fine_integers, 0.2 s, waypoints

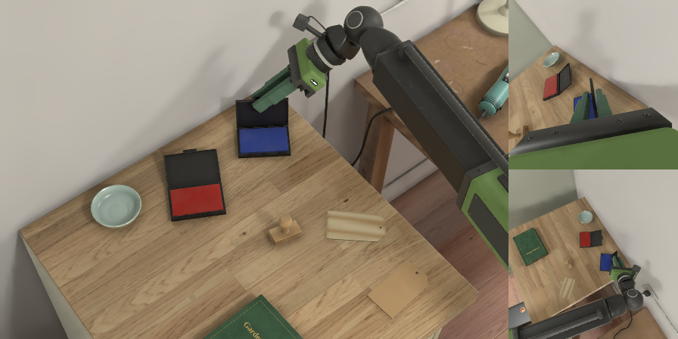R 163 -843 75, 73 -25 -64, -45 -87 -18, 16. Camera 725 64 1359, -30 -49 -82, -85 52 -1
16326,-84308,7490,26954,-7784,13163,1605

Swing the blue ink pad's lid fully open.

16059,-84516,8527,26459,-7678,13792,1605
